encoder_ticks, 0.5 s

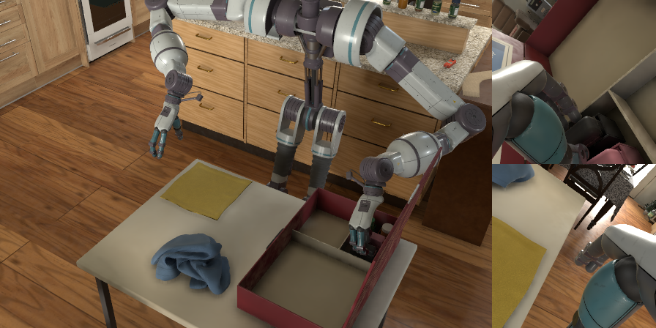R joints 37 84 -57 132 -151 52 -112, 475 -366 131, -1 0 -100, 100 -1 -1, 119, tips 21 -14 152, 30 130 154, 6 130 155. L joints 1 60 -6 119 26 -65 29, 532 482 84, 0 26 -97, -100 0 0, 32, tips 22 -32 153, 30 -85 155, 6 -85 154. Torso joints 553. Base. Camera 1818 787 1360, -69 -41 -60, -52 86 1
2470,3007,1402,3553,335,2643,774,119,21,-14,152,30,130,154,6,130,155,2056,2728,1981,3399,2341,1312,2379,32,22,-32,153,30,-85,155,6,-85,154,553,0,0,2048

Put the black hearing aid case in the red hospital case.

2470,3008,1402,3553,335,2643,775,119,21,-14,152,30,130,154,6,130,155,2055,2736,1990,3410,2350,1302,2382,35,22,-29,153,30,-86,155,6,-85,154,553,0,0,2048
